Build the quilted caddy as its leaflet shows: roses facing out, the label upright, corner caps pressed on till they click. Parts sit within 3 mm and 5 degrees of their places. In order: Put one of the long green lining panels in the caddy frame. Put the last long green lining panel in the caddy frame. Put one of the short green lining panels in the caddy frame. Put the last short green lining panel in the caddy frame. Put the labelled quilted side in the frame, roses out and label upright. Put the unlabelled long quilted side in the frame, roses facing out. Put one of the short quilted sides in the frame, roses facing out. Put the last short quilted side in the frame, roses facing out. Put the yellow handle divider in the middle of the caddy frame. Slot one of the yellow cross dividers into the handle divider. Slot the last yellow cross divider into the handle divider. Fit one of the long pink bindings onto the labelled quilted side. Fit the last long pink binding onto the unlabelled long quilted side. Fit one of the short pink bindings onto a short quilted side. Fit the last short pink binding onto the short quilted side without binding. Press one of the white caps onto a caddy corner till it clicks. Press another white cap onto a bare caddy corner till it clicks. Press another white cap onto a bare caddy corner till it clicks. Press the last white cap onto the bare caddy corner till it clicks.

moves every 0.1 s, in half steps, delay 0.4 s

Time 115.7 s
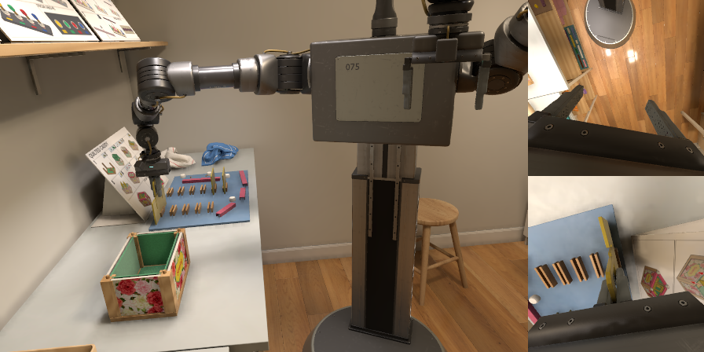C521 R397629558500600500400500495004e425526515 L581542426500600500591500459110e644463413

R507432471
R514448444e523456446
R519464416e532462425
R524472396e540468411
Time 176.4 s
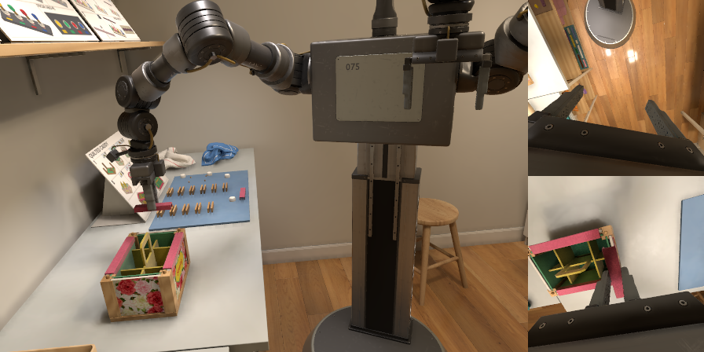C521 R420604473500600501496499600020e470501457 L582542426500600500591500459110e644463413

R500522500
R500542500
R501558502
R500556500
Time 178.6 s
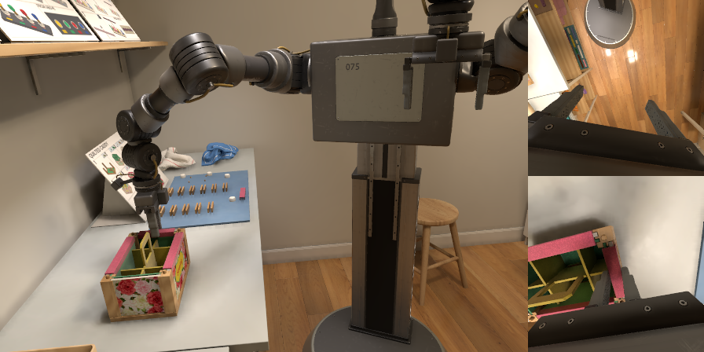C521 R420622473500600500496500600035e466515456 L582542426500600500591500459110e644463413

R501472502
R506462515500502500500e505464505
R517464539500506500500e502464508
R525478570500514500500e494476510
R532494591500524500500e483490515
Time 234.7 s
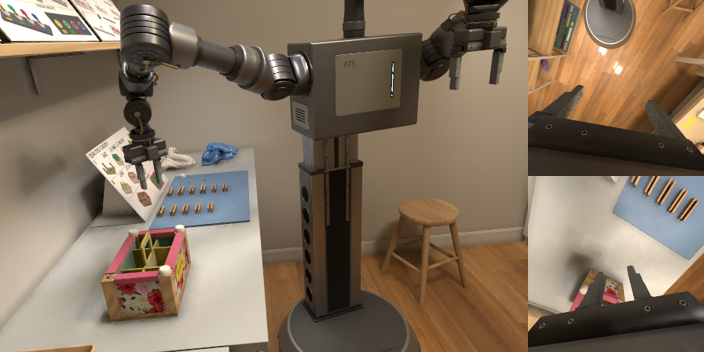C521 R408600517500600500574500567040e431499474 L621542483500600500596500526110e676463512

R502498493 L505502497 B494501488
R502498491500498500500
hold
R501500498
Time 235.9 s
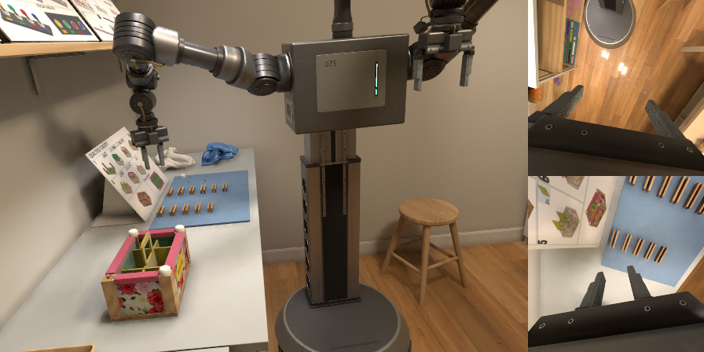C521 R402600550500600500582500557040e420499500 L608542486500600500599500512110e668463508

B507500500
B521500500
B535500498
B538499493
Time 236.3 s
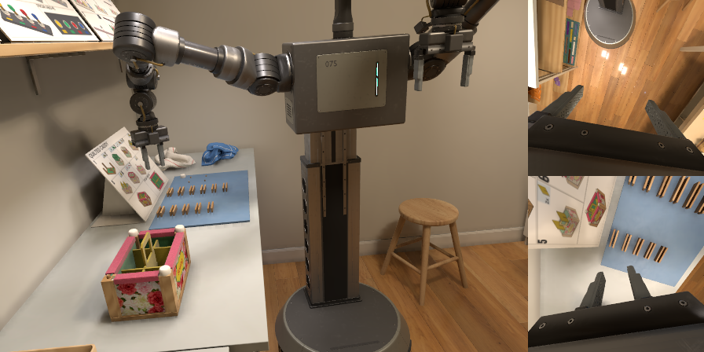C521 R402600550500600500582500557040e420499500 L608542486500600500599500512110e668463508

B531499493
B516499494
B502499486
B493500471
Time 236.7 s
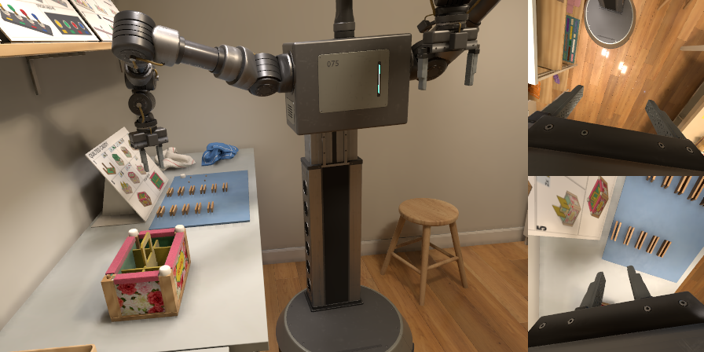C521 R403599542500600499582500558040e422499491 L610541481500600499599500513110e670463502

R500500516 L498494515 B490500456
B489500447
R498500494 B489500446
B491500455
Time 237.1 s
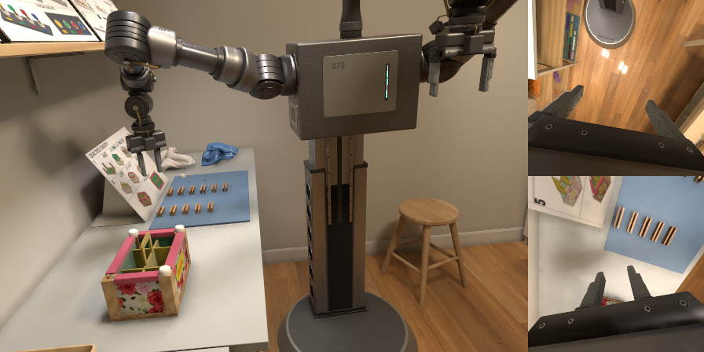C521 R404599538500600501584500555040e420499491 L608542469500600501600500510110e667463489

B494500471
R502498501
R503498495
L505502495
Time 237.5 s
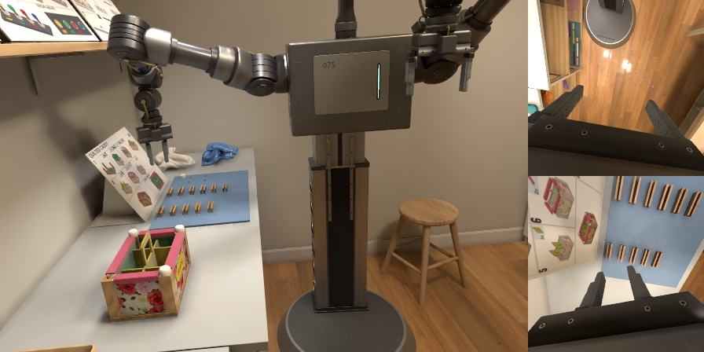C521 R403600567500600500591500541040e411499518 L594542468500600500600500495110e656463479

hold
hold
hold
hold
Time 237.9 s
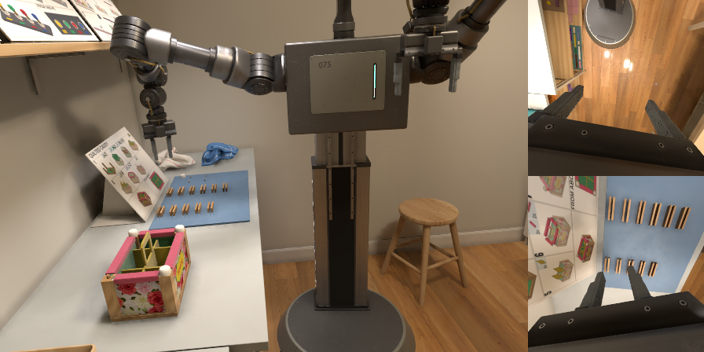C521 R403599573500600500592500539040e411499521 L592542469500600500600500492110e655463478

hold
hold
hold
hold
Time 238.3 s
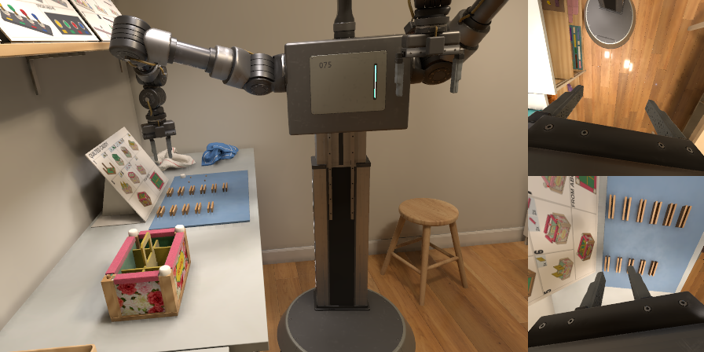C521 R403600573500600500592500539040e411499521 L592541469500600500600500492110e655463478

B498500504
B494500516
B488500530
R502498499 B486500537
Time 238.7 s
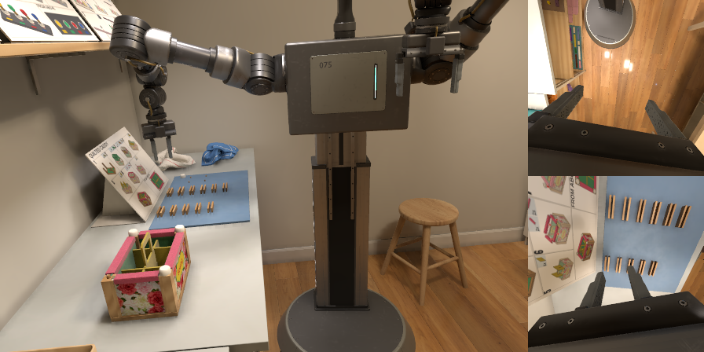C521 R403599573500600500592500539040e411499521 L592542469500600500600500492110e655463478

B489500528
hold
R498502499
hold
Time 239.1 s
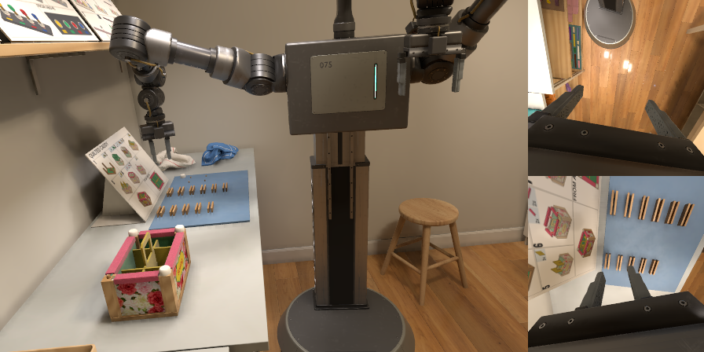C521 R403600568500600500590500543040e414499515 L596542473500600500600500497110e660463488

R498502499
hold
hold
hold
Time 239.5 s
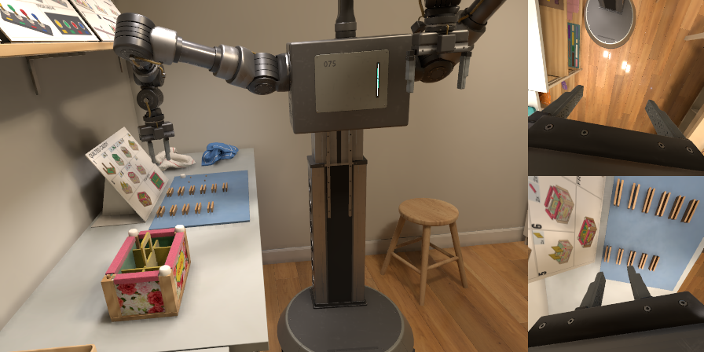C521 R403599564500600500588500547040e415499513 L600542477500600500600500501110e662463491

hold
hold
hold
hold
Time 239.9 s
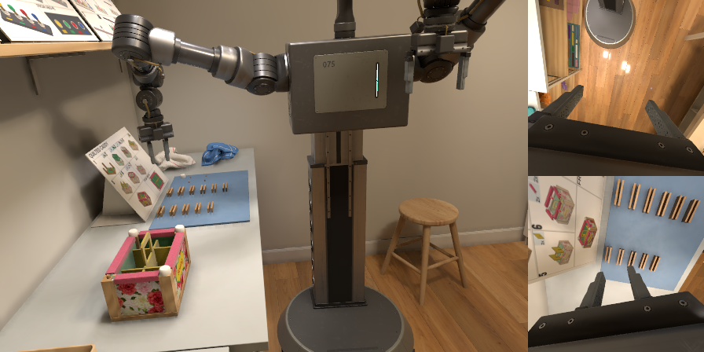C521 R403599565500600500589500546040e415499513 L600542477500600500600500500110e662463491

R501488510
R500480523
R499488550
R500506577
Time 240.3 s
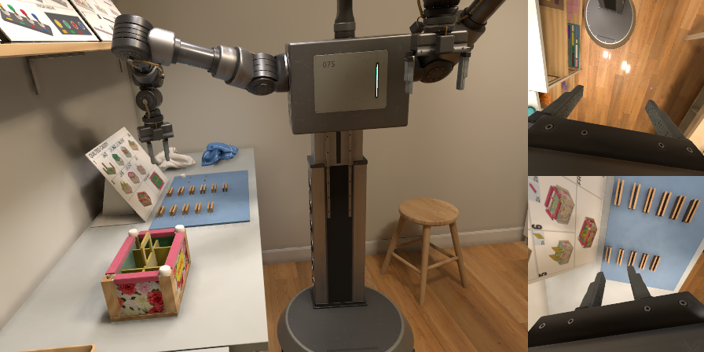C521 R403600564500600500589500546040e415499513 L600542477500600500600500500110e662463491

R500526599
R498536608
R496542611
R496542611
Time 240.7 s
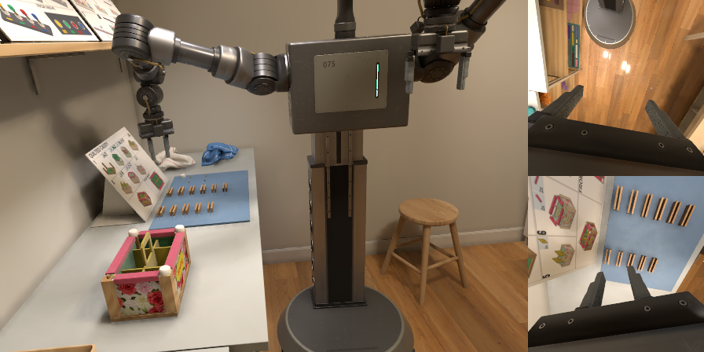C521 R403597570500600500589500546040e412500519 L600542476500600500600500500110e662463491

R498540610e477578599
R499538606
R500530577
R499520550
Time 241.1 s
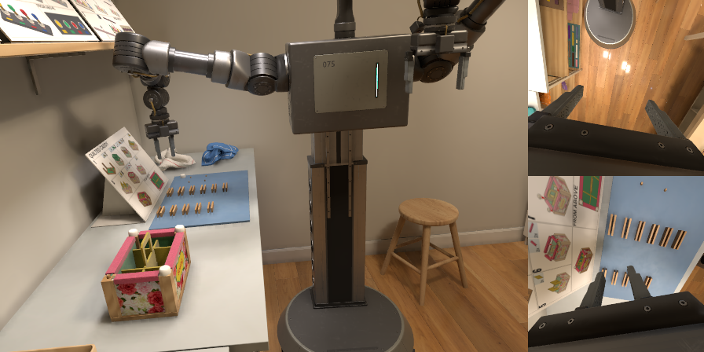C521 R402604591500600500589500546040e404514538 L600542477500600500600500500110e662463491

R498510530
R500508525
R500510525
R499512527500502500500
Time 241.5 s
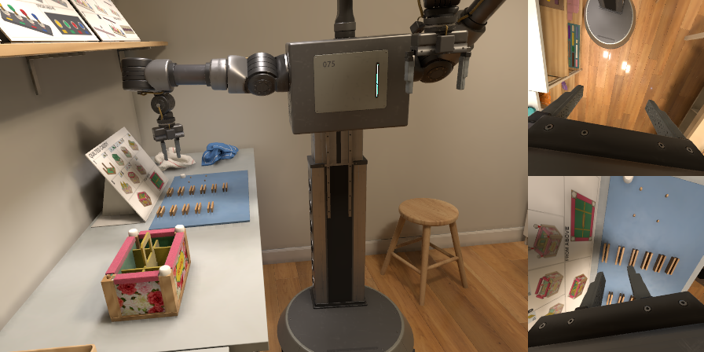C521 R402611609500600500589500547040e402527552 L600541477500600500600500500110e662463491

R499512529e501522527
R501510533e502518531
R498518556e507518556
R500530585e516522585
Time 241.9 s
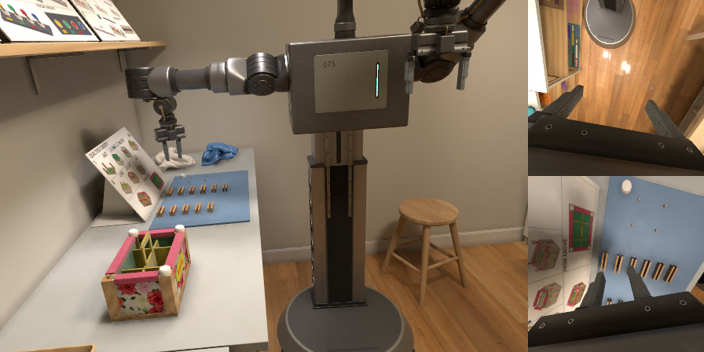C521 R402613614500600500589500546040e403533557 L600542477500600500600500500110e662463491

R499538606e525516609
R499542612e535510615
R497542613e545508621
R497544606e554506618
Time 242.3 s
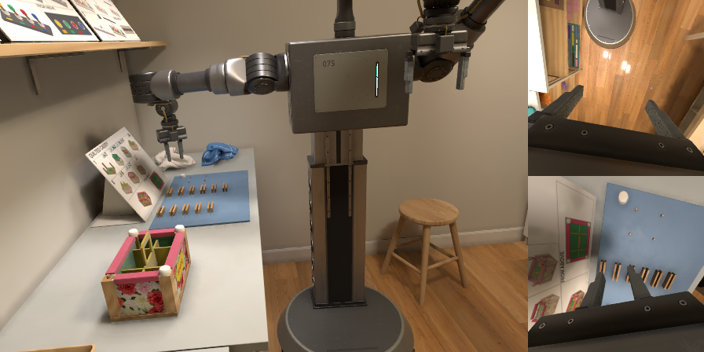C521 R402616623501600500589500546040e405537568 L600542476500600500600500500110e662463491

R499546591e557506607
R499546575
R498542546
R498538525
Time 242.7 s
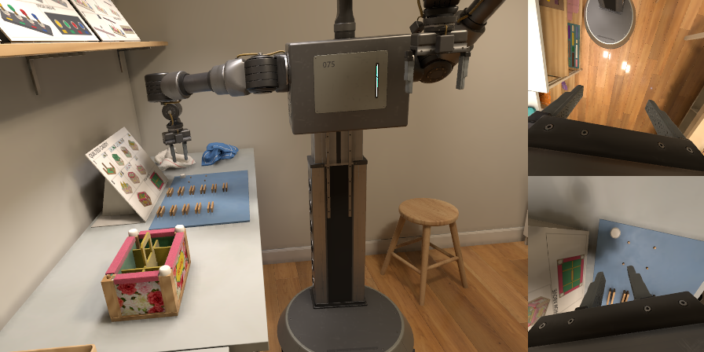C521 R401624644501600499589500546040e413538591 L600541477500600500600500500110e662463491

R500524506
hold
hold
hold
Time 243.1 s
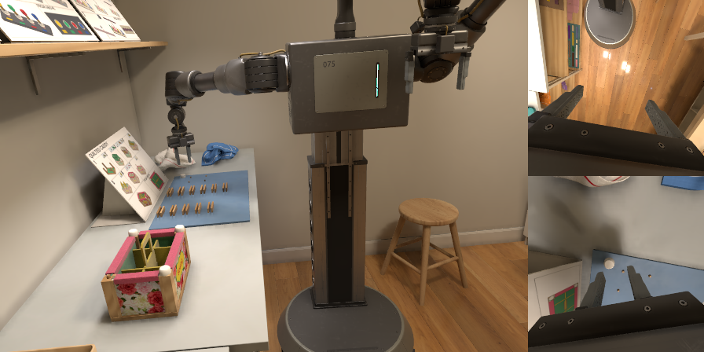C521 R401633657500600499589500546040e422542605 L600542477500600500600500500110e662463491

hold
hold
R500504500500494500500
R500506500500488500500
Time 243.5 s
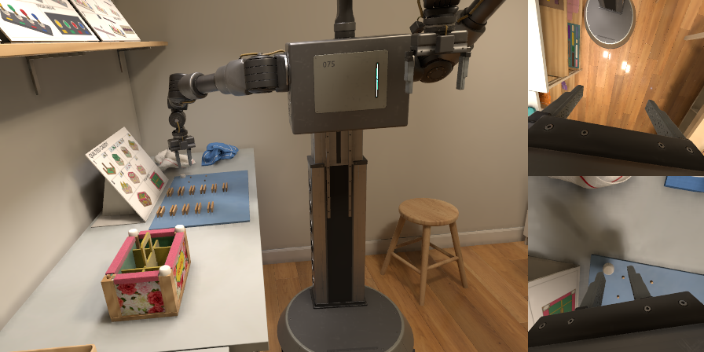C521 R401635657500600500589500546040e422543605 L600542477500600500600500500110e662463491

R500506500500478500500
R500502500500472500500
R500500500500478500500
hold
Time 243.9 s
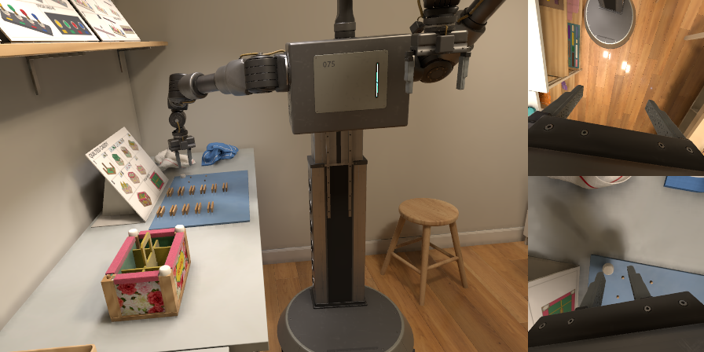C521 R401635657500600500588500547040e422543605 L600542477500600500600500500110e662463491

hold
hold
R494512491
R485524483
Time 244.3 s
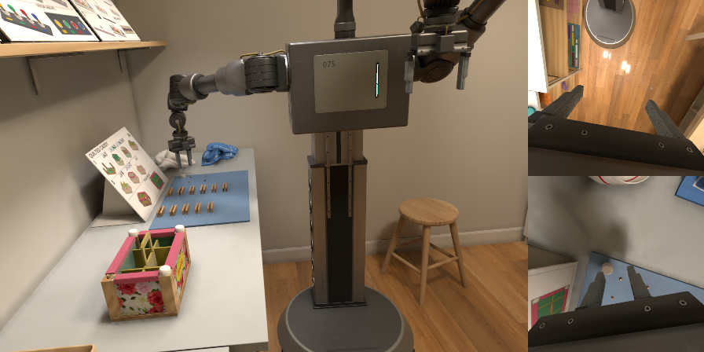C521 R401636657500600500580500560040e423544605 L600542477500600500600500500110e662463491

R482534478
R483536484
R491534490
R497526497
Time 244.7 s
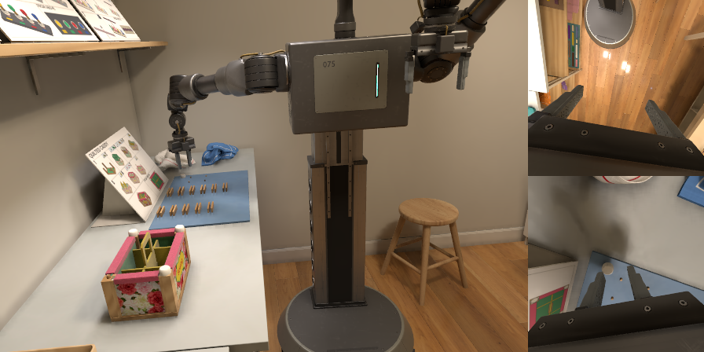C521 R400638656500600500580500560040e422545604 L600542477500600500600500500110e662463491

R500516500
hold
R500500500
hold
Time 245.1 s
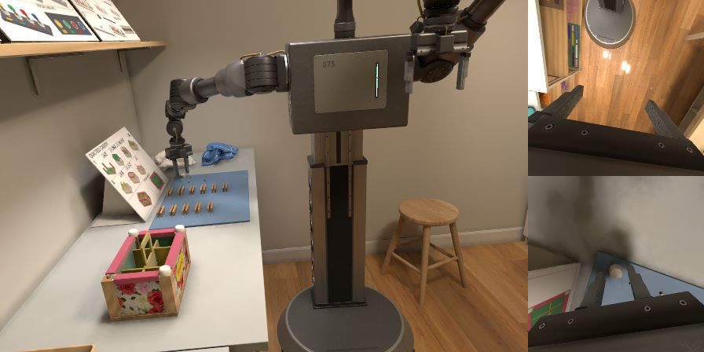C521 R398644653500600500580500560040e423549604 L600542477500600500600500500110e662463491

hold
R500500500500500500460
hold
hold
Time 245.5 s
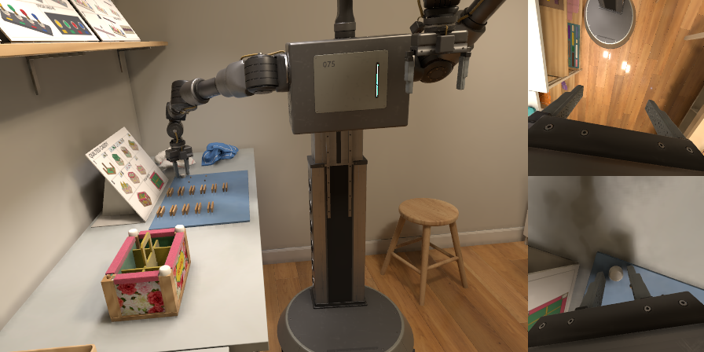C521 R397645653500600500580500560040e423549605 L600542477500600500600500500110e662463491

hold
hold
hold
R502488499
R503468497
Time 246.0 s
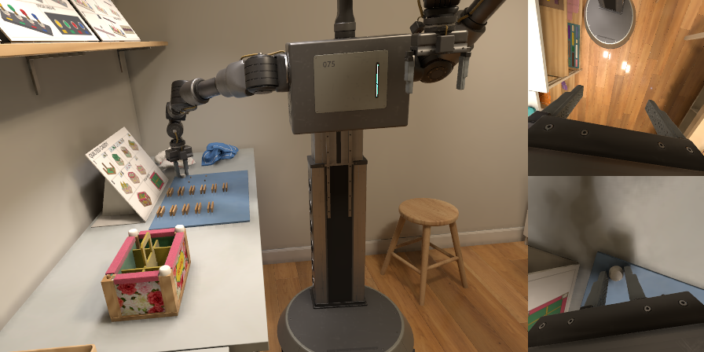C521 R397645653500600500580500560024e423549605 L600542477500600500600500500110e662463491

R507452480
R518448452
R528454420
R535466400
R538478386
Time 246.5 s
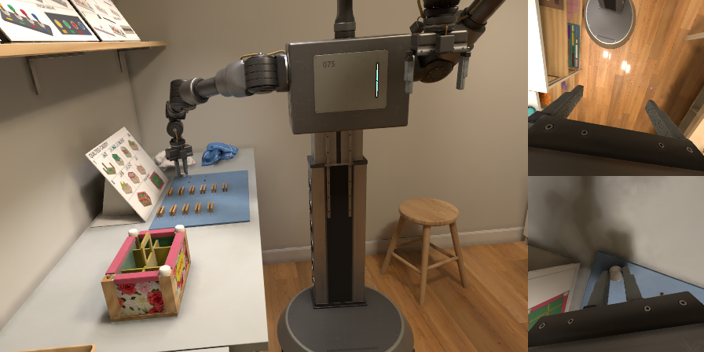C521 R398641653500600500580500560024e420546601 L600542477500600500600500500110e662463491

R539484382
R537482383
R533480382
R530480378
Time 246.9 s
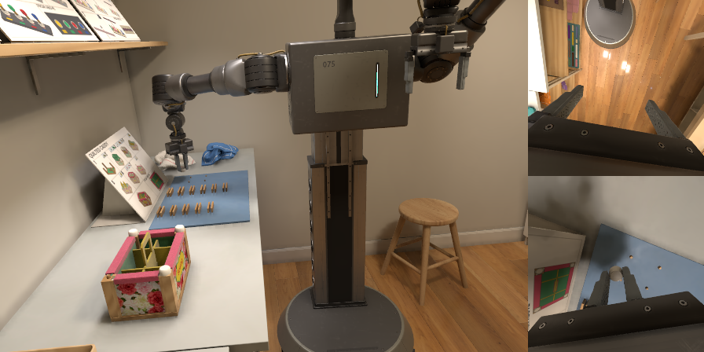C521 R402634640499600500580500560024e410540585 L600542477500600500600500500110e662463491

R525480377
R521480378
R519478379
R515476378
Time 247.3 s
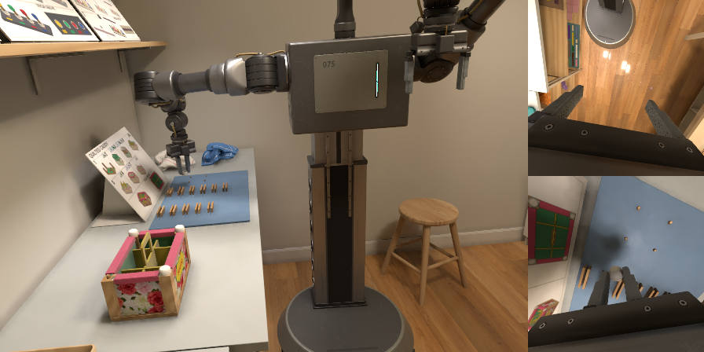C521 R410630615499600500580500560024e403534558 L600542477500600500600500500110e662463491

R511474379
R509474378500496500500
R507474380500494500500e537466383
R505474381500492500500e547468380
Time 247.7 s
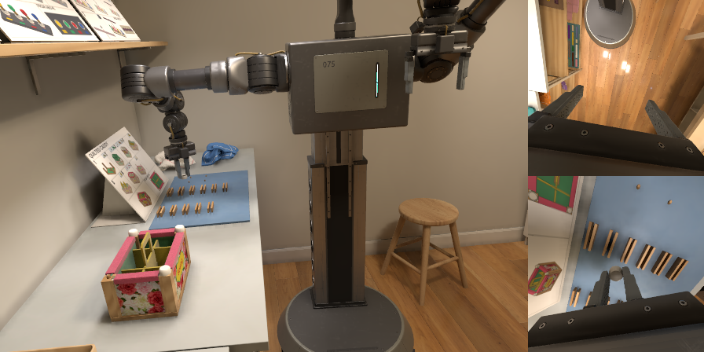C521 R414625591500600500580500560024e403527536 L600542477500600500600500500110e662463491

R505472379498492499500
R503472379498490499500
R503472379500488500500
R505474381500488500500
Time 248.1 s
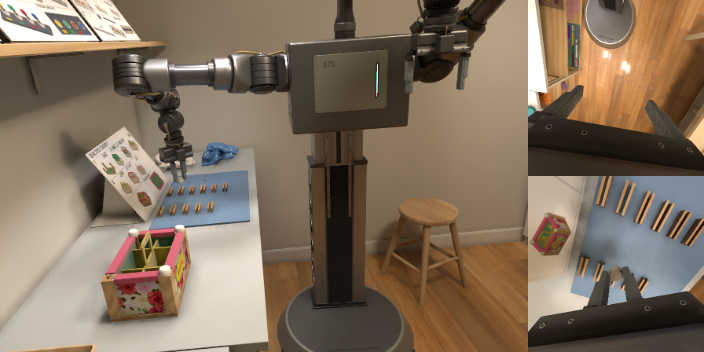C521 R415620568499600501578500562024e410520512 L600542477500600500600500500110e662463491

R505474379500486500500
R503474379500486500500
R501474380500484500500
R501476380500484500500
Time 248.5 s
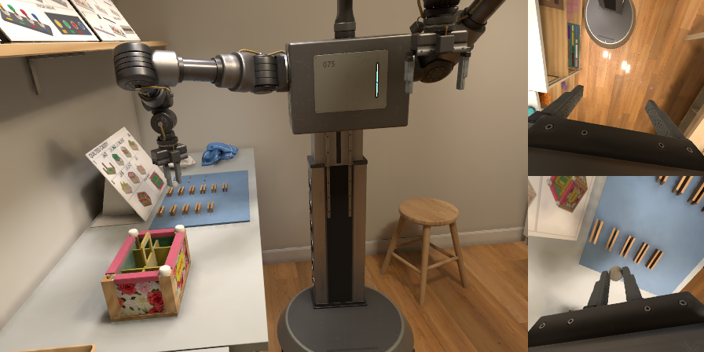C521 R416615544500600500574500567024e424513490 L600542477500600500600500500110e662463491

R501478378498484499500
R496480377498482501500
R494480377498482501500
R494484377500484500500
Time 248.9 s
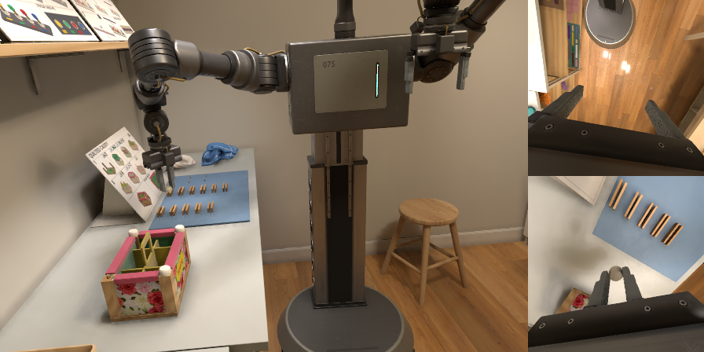C521 R416610521500600501567500574024e443508474 L600542477500600500600500500110e662463491

R492486378500484500500
R490488378500484500500
R488488377498484501500
R486492377498486501500e517494495
